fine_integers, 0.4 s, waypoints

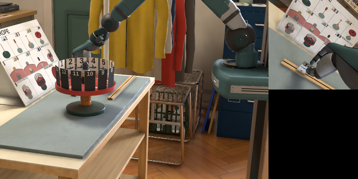R 676 -52 89, 3 11 -99, 96 -27 0, 5, tips 15 33 124, 15 61 125, 7 43 74. Camera 363 1689 541, 5 -96 -28, -100 -6 2
67623,-5240,8921,-24399,-18585,-1349,470,1512,3256,12382,1542,6134,12513,656,4318,7440

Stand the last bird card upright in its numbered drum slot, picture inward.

67586,-5210,8070,-24379,-18599,-1385,31,1521,3736,12385,1676,5439,12528,653,4321,7454
